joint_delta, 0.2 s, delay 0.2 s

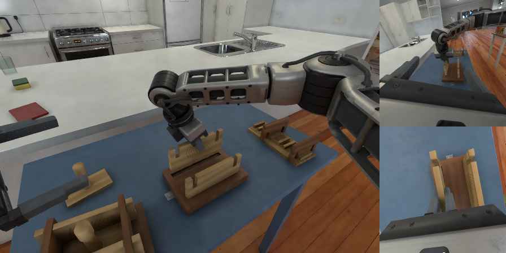R joints 95 26 -100 89 -102 101 138, 497 -178 101, 10 -41 -91, -97 -23 0, 12. L joints 11 33 0 137 -93 57 -46, 381 89 255, 42 -90 -7, -85 -37 -38, 110. Torso joints 405. Base. Camera 124 -28 445, 78 -26 -57, -32 -95 0

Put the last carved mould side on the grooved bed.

R478508496496489474496488 B500500500
